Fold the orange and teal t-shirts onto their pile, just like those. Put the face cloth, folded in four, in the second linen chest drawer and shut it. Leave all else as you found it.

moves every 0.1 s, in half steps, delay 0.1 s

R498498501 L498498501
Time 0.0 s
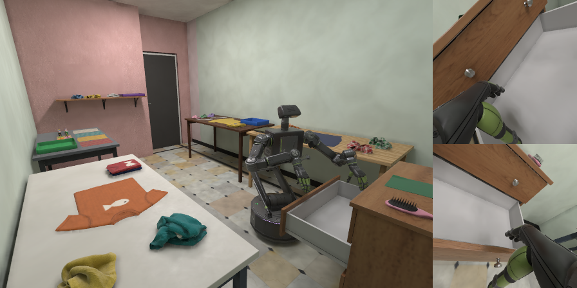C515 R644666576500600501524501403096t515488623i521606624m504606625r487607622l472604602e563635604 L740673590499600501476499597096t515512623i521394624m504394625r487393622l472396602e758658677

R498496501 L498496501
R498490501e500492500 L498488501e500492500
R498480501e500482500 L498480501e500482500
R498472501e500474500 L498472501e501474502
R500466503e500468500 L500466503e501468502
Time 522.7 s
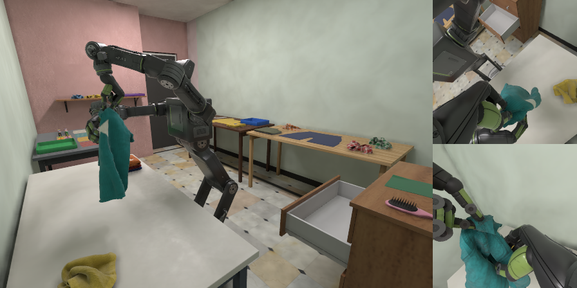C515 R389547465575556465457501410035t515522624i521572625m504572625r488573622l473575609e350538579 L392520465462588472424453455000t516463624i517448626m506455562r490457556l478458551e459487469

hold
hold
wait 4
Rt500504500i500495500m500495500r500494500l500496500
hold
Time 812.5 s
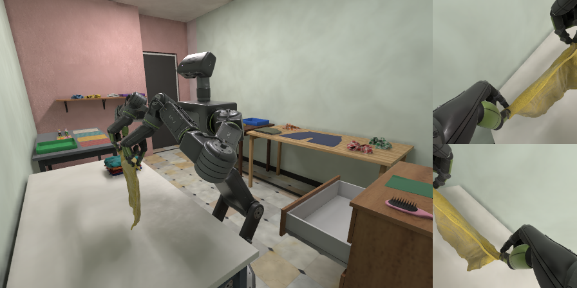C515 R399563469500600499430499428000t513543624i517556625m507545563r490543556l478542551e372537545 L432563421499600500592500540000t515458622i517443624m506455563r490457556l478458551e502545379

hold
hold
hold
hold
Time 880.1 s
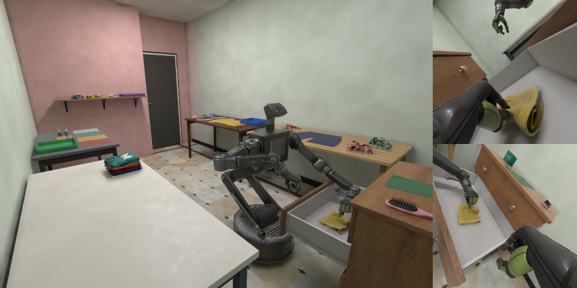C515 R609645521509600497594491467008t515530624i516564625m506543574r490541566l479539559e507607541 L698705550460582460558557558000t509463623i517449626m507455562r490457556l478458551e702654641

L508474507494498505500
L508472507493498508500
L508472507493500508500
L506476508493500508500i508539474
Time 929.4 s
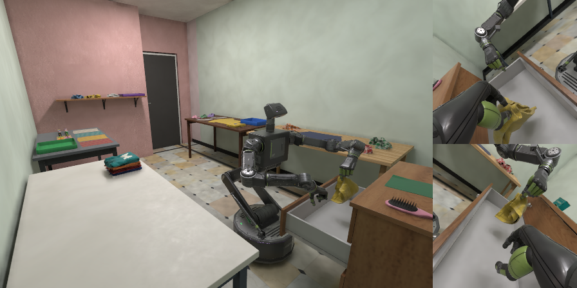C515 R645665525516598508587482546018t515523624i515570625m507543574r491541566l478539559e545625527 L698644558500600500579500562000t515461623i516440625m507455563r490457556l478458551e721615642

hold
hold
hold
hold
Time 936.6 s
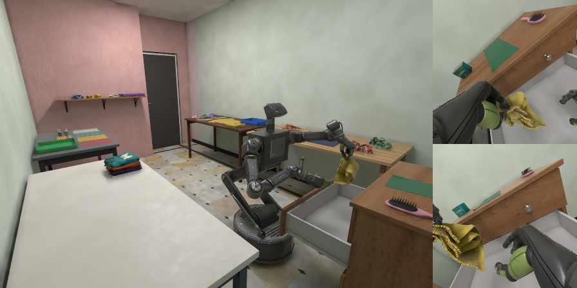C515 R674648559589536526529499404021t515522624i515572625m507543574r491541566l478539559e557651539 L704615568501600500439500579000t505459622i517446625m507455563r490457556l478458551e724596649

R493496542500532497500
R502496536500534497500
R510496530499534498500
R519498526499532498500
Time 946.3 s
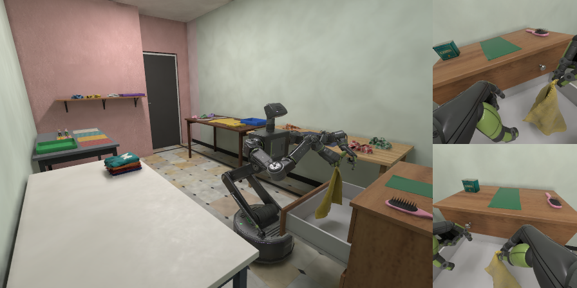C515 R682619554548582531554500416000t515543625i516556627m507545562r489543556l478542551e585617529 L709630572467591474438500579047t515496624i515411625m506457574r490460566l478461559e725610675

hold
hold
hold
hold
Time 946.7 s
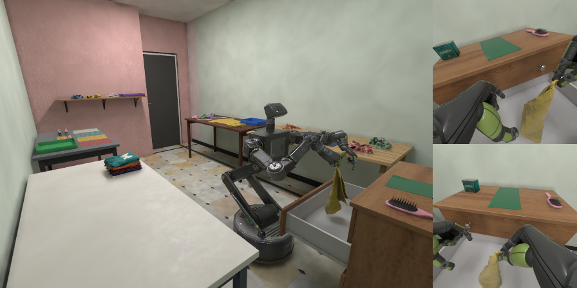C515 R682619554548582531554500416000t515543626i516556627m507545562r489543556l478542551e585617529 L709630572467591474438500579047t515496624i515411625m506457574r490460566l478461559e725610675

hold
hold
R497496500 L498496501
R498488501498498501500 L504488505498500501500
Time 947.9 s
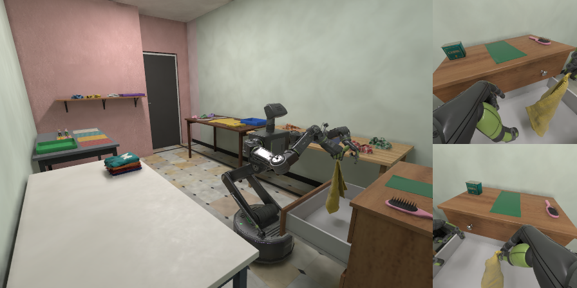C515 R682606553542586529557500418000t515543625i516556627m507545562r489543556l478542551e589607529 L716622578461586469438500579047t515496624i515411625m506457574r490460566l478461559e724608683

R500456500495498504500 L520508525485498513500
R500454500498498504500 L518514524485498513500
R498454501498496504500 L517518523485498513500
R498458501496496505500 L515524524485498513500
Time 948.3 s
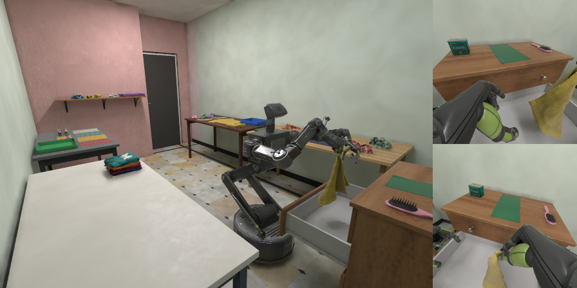C515 R683597553539588528559500419000t515543625i516556627m507545562r489543556l478542551e592599530 L720624583454579459437503577047t515496624i515411625m506457574r490460566l478461559e721608694

R500460500e506454508 L515528524485496513500
R500462500497498502500e496450505 L513532521487496512500
R497464500497498502500e498456507 L510534520487498509500
R497470500497498502500e504466509 L509534519489498508500
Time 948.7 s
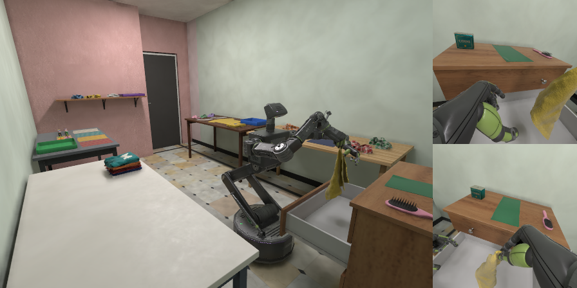C515 R683589553535590527561500421000t515543625i516556627m507545562r489543556l478542551e593590532 L724630588448569450434505575047t515496624i515411625m506457574r490460566l478461559e717606703

R498474501498498504500e501470509 L508530514491498509500
R498482501e499478506 L503516508
L500504503498500501500
hold
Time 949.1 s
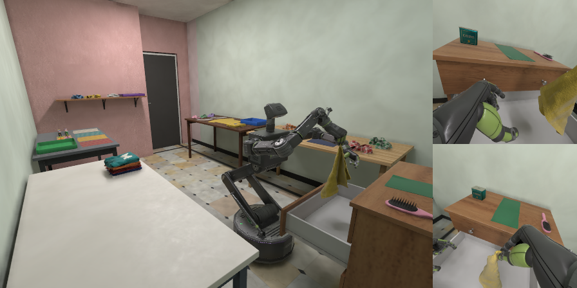C515 R683585554533591526562500421000t515543625i516556627m507545562r489543556l478542551e593584533 L725635590445564446433506574047t515496624i515411625m506457574r490460566l478461559e715605707

hold
hold
hold
hold
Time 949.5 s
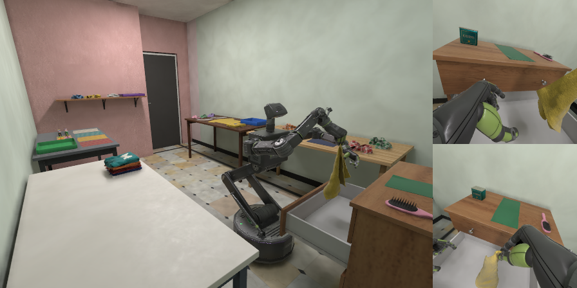C515 R683585553533591526562500421000t515543625i516556627m507545562r489543556l478542551e593584533 L725635590445564446433506574047t515496624i515411625m506457574r490460566l478461559e715605707

hold
hold
hold
hold
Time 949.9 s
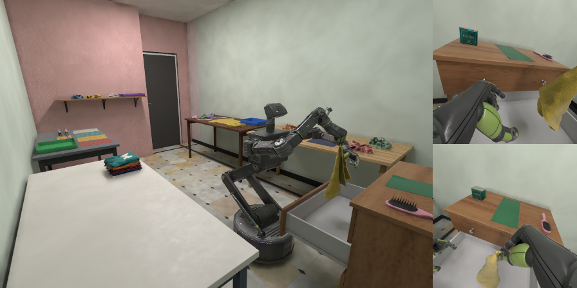C515 R683585553533591526562500421000t515543625i516556627m507545562r489543556l478542551e593584533 L725635590445564446433506574047t515496624i515411625m506457574r490460566l478461559e715605707

hold
hold
hold
hold
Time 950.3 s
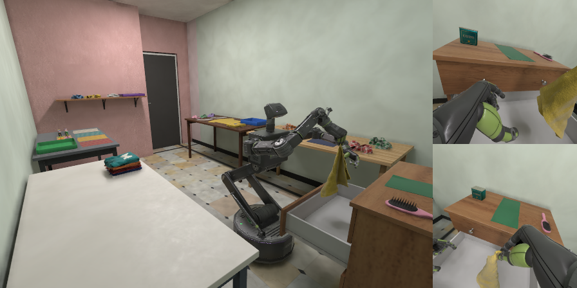C515 R683585553533591526562500421000t515543625i516556627m507545562r489543556l478542551e593584533 L725635590445564446433506574047t515496624i515411625m506457574r490460566l478461559e715605707

hold
hold
hold
hold
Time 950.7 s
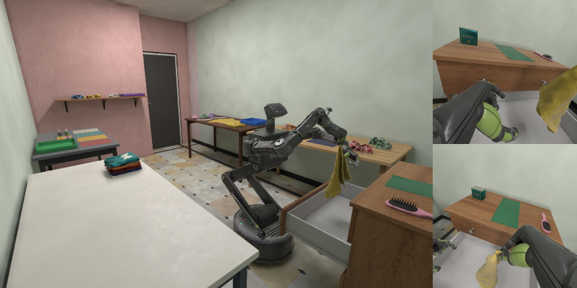C515 R683585553533591526562500421000t515543625i516556627m507545562r489543556l478542551e593584533 L725635590445564446433506574047t515496624i515411625m506457574r490460566l478461559e715605707

hold
hold
hold
hold
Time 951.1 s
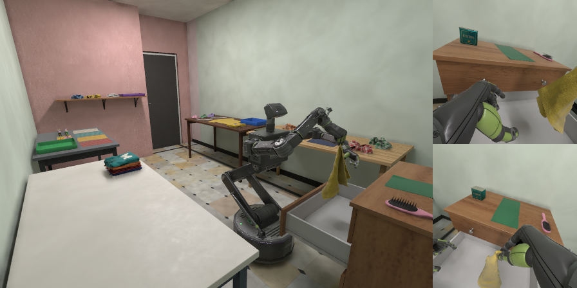C515 R683585553533591526562500421000t515543625i516556627m507545562r489543556l478542551e593584533 L725635590445564446433506574047t515496624i515411625m506457574r490460566l478461559e715605707

hold
hold
hold
hold
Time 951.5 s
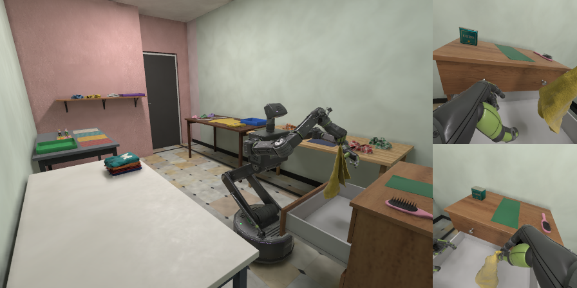C515 R683585553533591526562500421000t515543625i516556627m507545562r489543556l478542551e593584533 L725635590445564446433506574047t515496624i515411625m506457574r490460566l478461559e715605707

hold
hold
hold
hold
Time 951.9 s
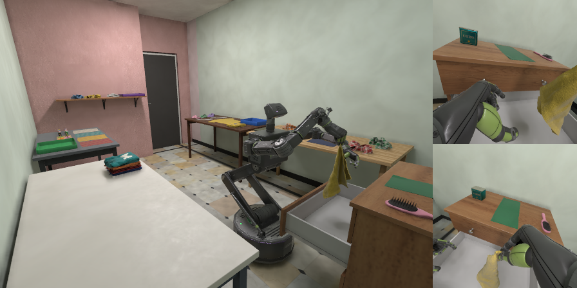C515 R683585553533591526562500421000t515543625i516556627m507545562r489543556l478542551e593584533 L725635590445564446433506574047t515496624i515411625m506457574r490460566l478461559e715605707

hold
hold
hold
hold
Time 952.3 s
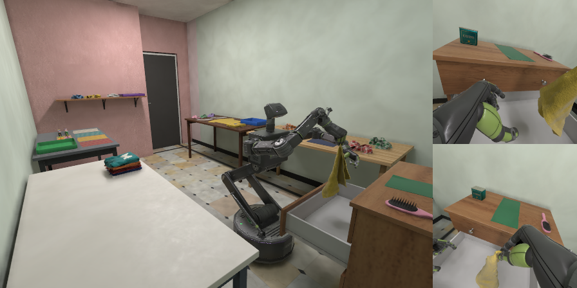C515 R683585553533591526562500421000t515543625i516556627m507545562r489543556l478542551e593584533 L725635590445564446433506574047t515496624i515411625m506457574r490460566l478461559e715605707

hold
hold
hold
hold
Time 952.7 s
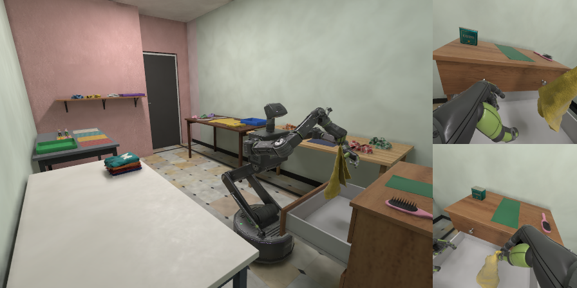C515 R683585553533591526562500421000t515543625i516556627m507545562r489543556l478542551e593584533 L725635590445564446433506574047t515496624i515411625m506457574r490460566l478461559e715605707

hold
hold
hold
hold
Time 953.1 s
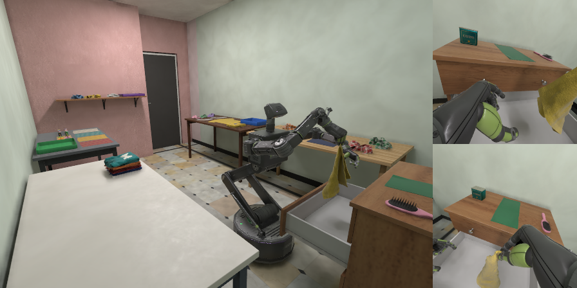C515 R683585553533591526562500421000t515543625i516556627m507545562r489543556l478542551e593584533 L725635590445564446433506574047t515496624i515411625m506457574r490460566l478461559e715605707

hold
hold
hold
hold
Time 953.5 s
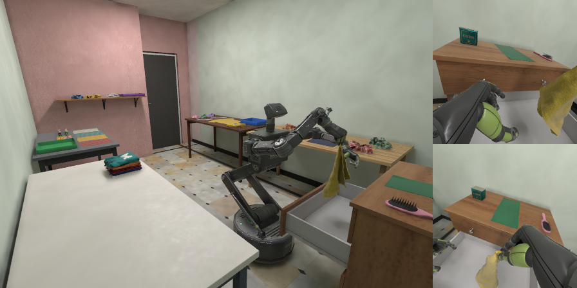C515 R683585553533591526562500421000t515543625i516556627m507545562r489543556l478542551e593584533 L725635590445564446433506574047t515496624i515411625m506457574r490460566l478461559e715605707

hold
hold
hold
hold
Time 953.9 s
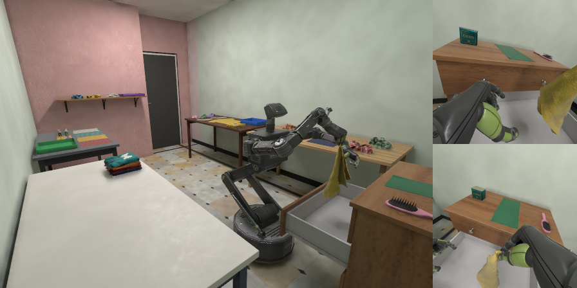C515 R683585553533591526562500421000t515543625i516556627m507545562r489543556l478542551e593584533 L725635590445564446433506574047t515496624i515411625m506457574r490460566l478461559e715605707

hold
hold
hold
hold
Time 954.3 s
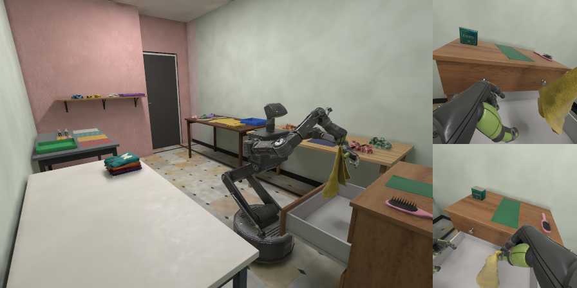C515 R683585553533591526562500421000t515543625i516556627m507545562r489543556l478542551e593584533 L725635590445564446433506574047t515496624i515411625m506457574r490460566l478461559e715605707

hold
hold
hold
hold
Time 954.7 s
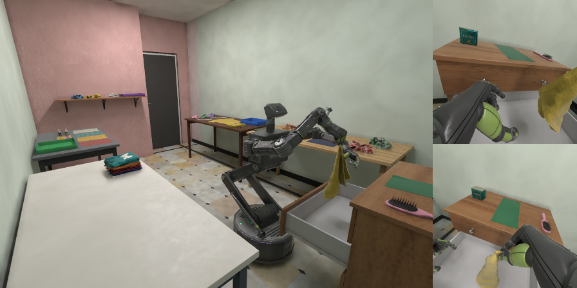C515 R683585553533591526562500421000t515543625i516556627m507545562r489543556l478542551e593584533 L725635590445564446433506574047t515496624i515411625m506457574r490460566l478461559e715605707

hold
hold
hold
hold
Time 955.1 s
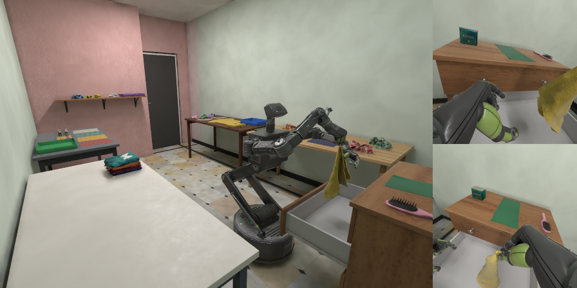C515 R683585553533591526562500421000t515543625i516556627m507545562r489543556l478542551e593584533 L725635590445564446433506574047t515496624i515411625m506457574r490460566l478461559e715605707

hold
hold
hold
hold
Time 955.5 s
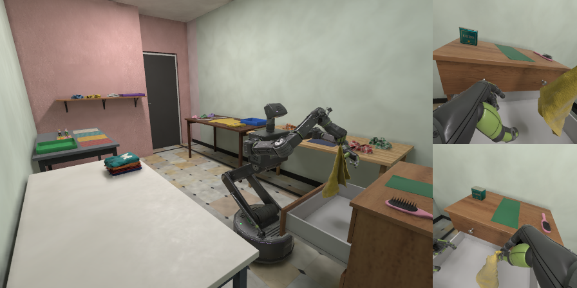C515 R683585553533591526562500421000t515543625i516556627m507545562r489543556l478542551e593584533 L725635590445564446433506574047t515496624i515411625m506457574r490460566l478461559e715605707

hold
hold
hold
hold
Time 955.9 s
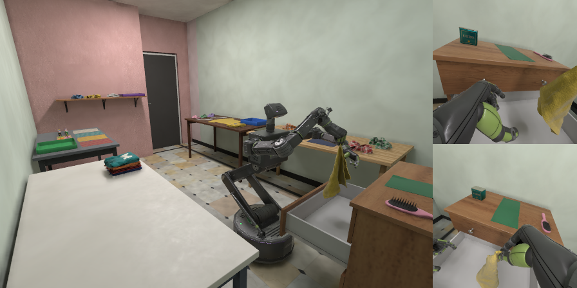C515 R683585553533591526562500421000t515543625i516556627m507545562r489543556l478542551e593584533 L725635590445564446433506574047t515496624i515411625m506457574r490460566l478461559e715605707

hold
hold
hold
hold
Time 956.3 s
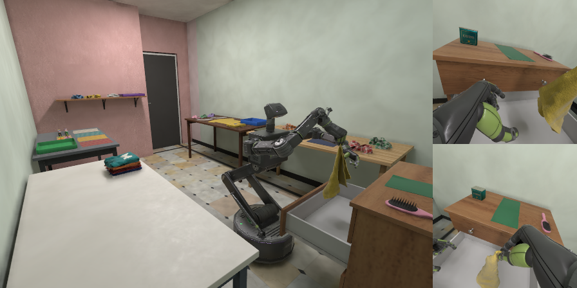C515 R683585553533591526562500421000t515543625i516556627m507545562r489543556l478542551e593584533 L725635590445564446433506574047t515496624i515411625m506457574r490460566l478461559e715605707

hold
hold
hold
R499498498499490498500 L494498499t500488500i500512500
R499498498499482498500 L492500496498502501500
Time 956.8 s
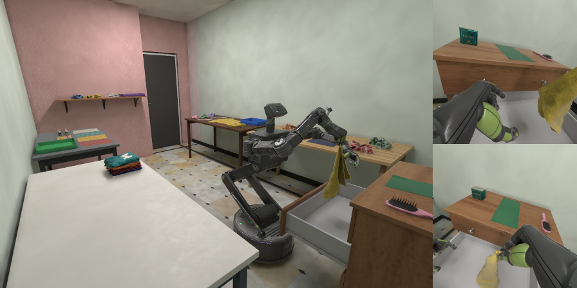C515 R683585553533591526562500422000t515543625i516556627m507545562r489543556l478542551e593584533 L725635590445564446433506574047t515496624i515411625m506457574r490460566l478461559e715605707

R498498497498478501500 L491502494498502504500t500489500i500512500
R500498497498474501500 L491502494t500490500i500511500
R500498497497472500500 L489500495498502504500t500491500i500505500
R499498498499470498500 L488500494498502504500t500497500i500505500
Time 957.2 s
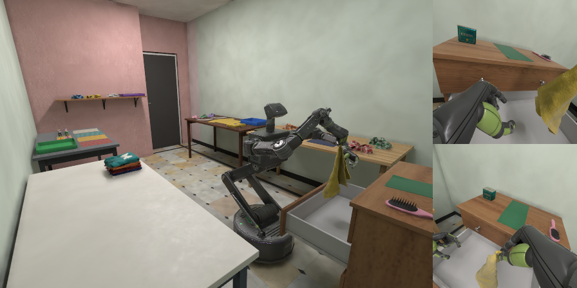C515 R684585553528591530575499434000t515543625i516556627m507545562r489543556l478542551e592586533 L724636589443562446434505575023t515480624i515427626m506457574r490460566l478461559e715605707

R499496498499468498500 L490502493498502504500t501494499i501511498m500500499r500500499l500500499
R500498497498466501500 L487502492498502504500t501498500i500502500m500500501r501500500l501500500
R502498499498464501500 L487502492498502504500t501490498i501509498m500500499r500500499l501500499
R502498499497464500500 L487502492498502504500t500501501i499496501m500500501r500500501l500500501
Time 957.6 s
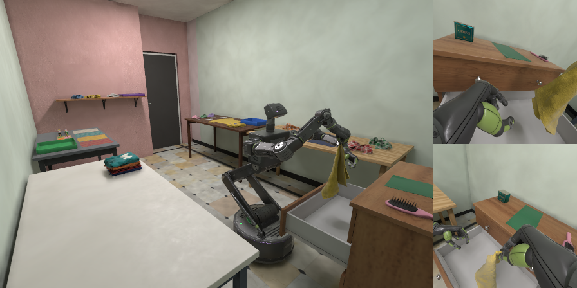C515 R684585552521592535587499451000t515543625i516556627m507545562r489543556l478542551e593588532 L722637588441559446435504576014t515475624i516434625m506457574r490460566l479461559e716606706

R500498497497464500500 L487504492496502505500
R500498497497464500500 L487504492498502507500t499504501
R500498500497462500500 L488502494499502506500
R500498500497462500500 L487502492498502504500
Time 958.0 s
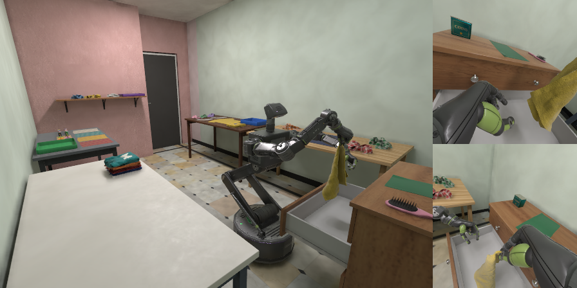C515 R684585552509592537598498480000t515543625i516556627m507545562r489543556l478542551e596589534 L719638586437555446436503577016t515475625i515431626m506457574r490460567l478461560e716607704

R502498499497462500500 L487502492496502505500
R500496497497464500500 L487502492496502505500
R499496498497464500500 L487502492498502504500
R500498500497466502500 L487502492498502504500
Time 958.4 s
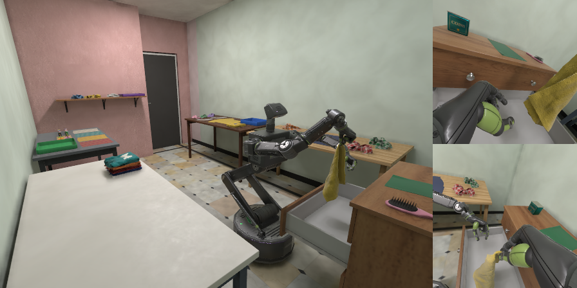C515 R685585552499593537600498508000t514543625i516556627m507545562r489543556l478542551e602588538 L717639584434552445437502578016t515475624i515431626m506457575r490460567l478461560e717609703

R500498500497468502500 L488502494498502504500
R501498502497470500500e527464530 L491502494498500504500
R500498500497470500500 L490500493498500504500
R499496498497474500500 L488500494498502504500
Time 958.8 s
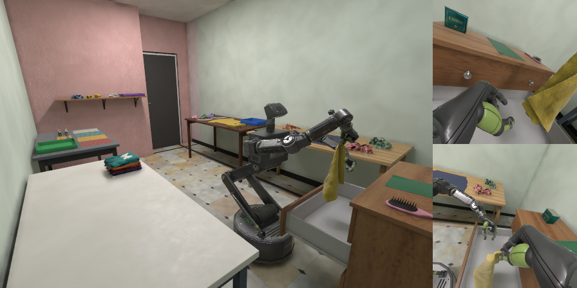C515 R685585551490593534595499531000t514543625i516556627m507545562r489543556l478542551e608582544 L715640582432549445437501578016t515475624i515431626m506457575r490460567l478461560e717610702

R498498501497478500500 L489502495500502503500
R498498501498480501500 L492502496500502503500
R497498502500486500500
hold
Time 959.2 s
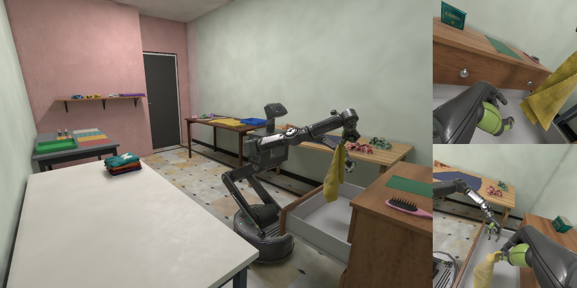C515 R685585551484594531589500546000t514543625i516556627m507545562r489543556l478542551e615573555 L713640581430547446439500579016t515475624i515431626m506457575r490460567l478461560e718611701

hold
hold
hold
hold
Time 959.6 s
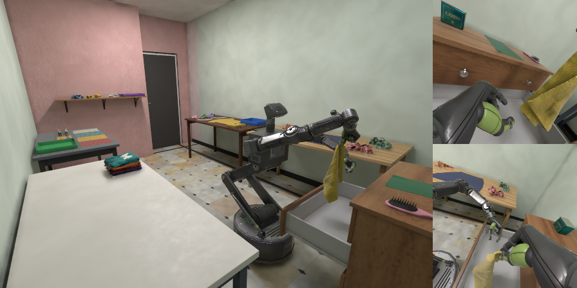C515 R685585551484594531588500547000t514543625i516556627m507545562r489543556l478542551e616571558 L713640581430547446439500579016t515475624i515431626m506457575r490460567l478461560e718611701

hold
R496498501
hold
hold
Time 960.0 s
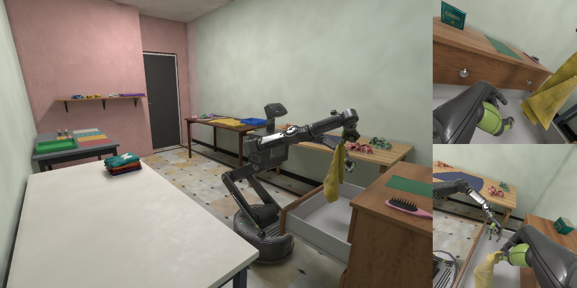C515 R685585551484594531588500547000t514543625i516556627m507545562r489543556l478542551e616571558 L713640581430547446439500579016t515475624i515431626m506457575r490460567l478461560e718611701

hold
hold
hold
hold
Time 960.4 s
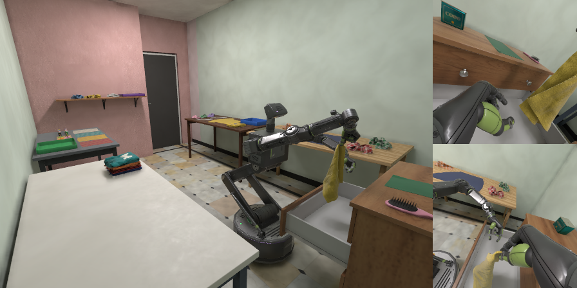C515 R685585551484594531588500547000t514543625i516556627m507545562r489543556l478542551e616571558 L713640581430547446439500579016t515475624i515431626m506457575r490460567l478461560e718611701

hold
hold
hold
hold
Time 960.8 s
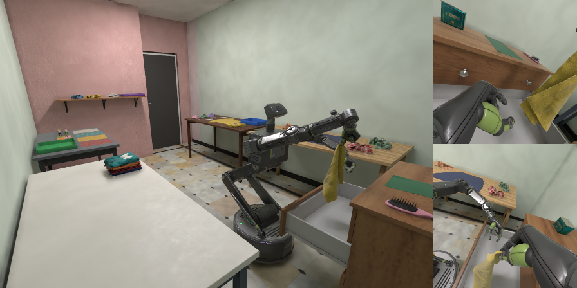C515 R685585551484594531588500547000t514543625i516556627m507545562r489543556l478542551e616571558 L713640581430547446439500579016t515475624i515431626m506457575r490460567l478461560e718611701

hold
hold
hold
hold
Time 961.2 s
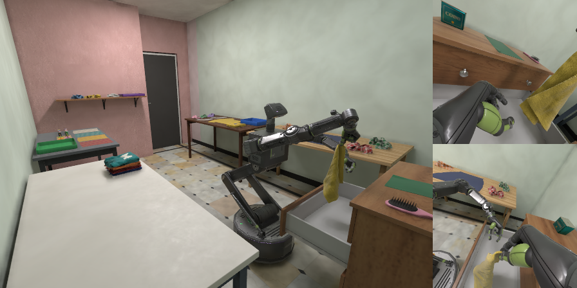C515 R685585551484594531588500547000t514543625i516556627m507545562r489543556l478542551e616571558 L713640581430547446439500579016t515475624i515431626m506457575r490460567l478461560e718611701

hold
hold
hold
hold
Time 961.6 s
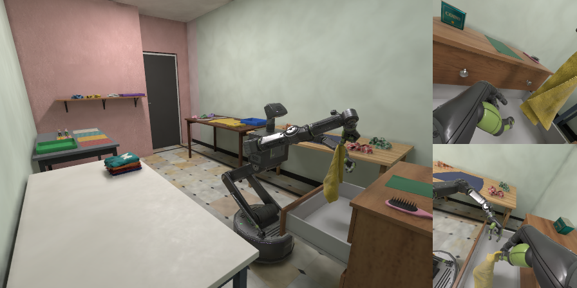C515 R685585551484594531588500547000t514543625i516556627m507545562r489543556l478542551e616571558 L713640581430547446439500579016t515475624i515431626m506457575r490460567l478461560e718611701

hold
hold
hold
hold
hold
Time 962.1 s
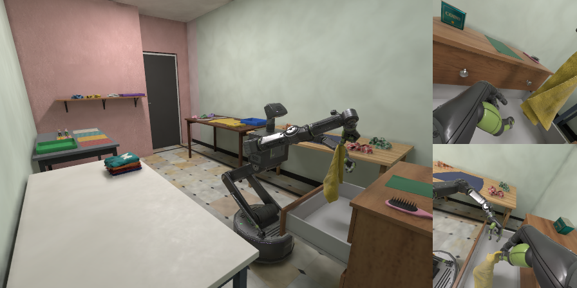C515 R685585551484594531588500547000t514543625i516556627m507545562r489543556l478542551e616571558 L713640581430547446439500579016t515475624i515431626m506457575r490460567l478461560e718611701

hold
hold
hold
hold
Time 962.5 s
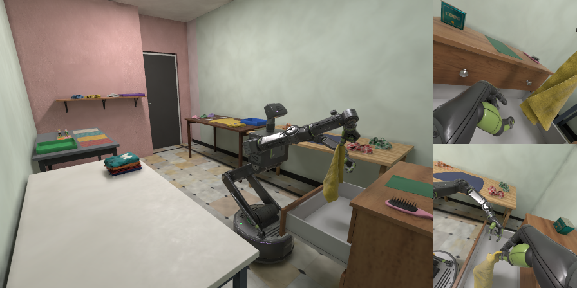C515 R685585551484594531588500547000t514543625i516556627m507545562r489543556l478542551e616571558 L713640581430547446439500579016t515475624i515431626m506457575r490460567l478461560e718611701

hold
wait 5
L498492487500508500500t500499500i500502500
L497484472500518500500t501492498i501508498m500500499r500500499l501500499
L498482464501524502500t500497500i500504500m500499500l501500500
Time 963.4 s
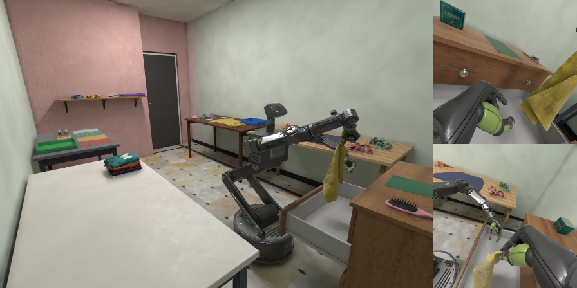C515 R685585551484594531588500547000t514543625i516556627m507545562r489543556l478542551e616571558 L713640581429547447440500580016t515475624i515431626m506457575r490460567l478461560e718612699

L498484464501526502500t501491498i501509498m500500499r500500498l500500499
L494484465501528502500t499501501i499499501m500500501r500500501l500501500
L493482463498530501500r500500501
L491486464501532502500i499496501
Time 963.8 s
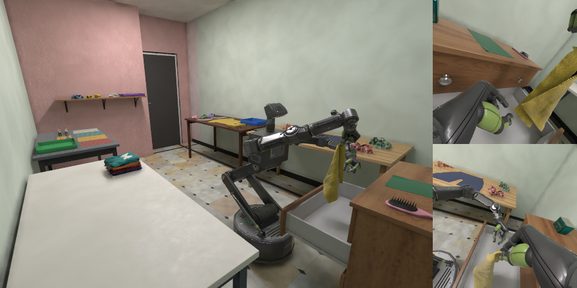C515 R685585551484594531588500547000t514543625i516556627m507545562r489543556l478542551e616571559 L713637573419546462457499590005t516468623i516439625m506457574r490460565l479461559e722618687

L490488465501534502500
L488488467501534502500t500501500l500499500
L485490469500536503500
L482492471500538503500
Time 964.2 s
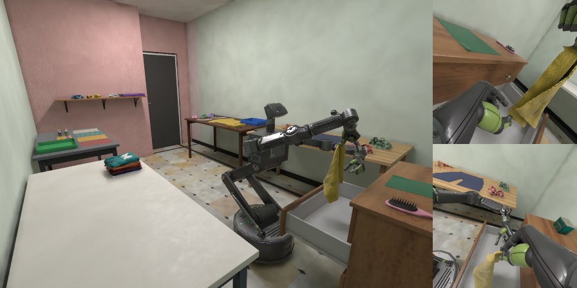C515 R685585551484594531588500547000t514543625i516556627m507545562r489543556l478542551e616571559 L711635566412544484481498598010t515471625i515435626m506457575r490460566l479461560e724622668

L481494474501536502500
L481496477501534502500
L479498481501530502500
L476500488500520500500
